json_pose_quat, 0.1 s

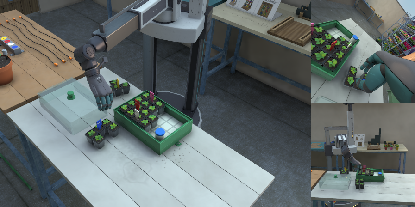R 812 18 991, 3 -1 -100, 47 88 0, 28, tips 15 27 122, 21 69 123, 4 69 123, -13 69 119, -28 72 108. Base. Camera 1694 577 1852, -72 -27 -64, -37 93 2
{"arm": {"position": [0.812, 0.018, 0.991], "rotation": [0.016, 0.242, 0.970, -0.003], "gripper": 0.028, "thumb": [0.015, 0.027, 0.122], "index": [0.021, 0.069, 0.123], "middle": [0.004, 0.069, 0.123], "ring": [-0.013, 0.069, 0.119], "little": [-0.028, 0.072, 0.108]}, "base": [0.000, 0.000, 0.000]}

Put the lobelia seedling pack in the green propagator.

{"arm": {"position": [0.836, -0.003, 0.967], "rotation": [0.001, 0.170, 0.985, -0.002], "index": [0.021, 0.070, 0.123], "little": [-0.028, 0.071, 0.108]}}
